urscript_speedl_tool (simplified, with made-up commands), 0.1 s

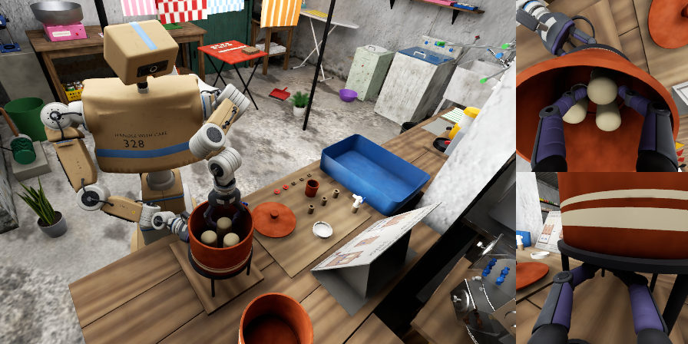R -67 800 554, 90 -12 -43, -43 -1 -90, 0, tips 0 -7 146, 0 7 145. L -46 683 545, 0 100 -1, 96 0 28, 46, tips 0 32 146, 0 -30 147. Base. Camera 907, 6 65 76, 100 -9 0

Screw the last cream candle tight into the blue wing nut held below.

right: speedl(in_tool([0.000, 0.000, 0.000, 0.00, 0.00, 0.00]), a=5)
right: rq_move(255)
right: set_thumb([0.000, 0.000, 0.000])
right: set_index([0.000, 0.000, 0.000])
left: speedl(in_tool([0.000, -0.001, 0.005, 0.00, 0.00, 1.67]), a=5)
left: rq_move(196)
left: set_thumb([0.000, -0.048, -0.010])
left: set_index([0.000, 0.096, -0.022])
set_base([0.000, 0.000, 0.00])
